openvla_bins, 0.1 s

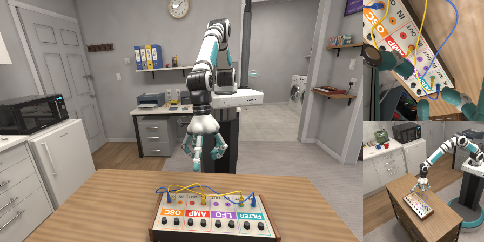R 83 125 580, 10 99 12, 99 -9 -6, 49, tips 0 -33 133, 112 -36 129, 19 26 133, -19 26 133, -112 -36 130. Base. Camera 505, -7 -94 -33

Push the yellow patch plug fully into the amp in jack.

done
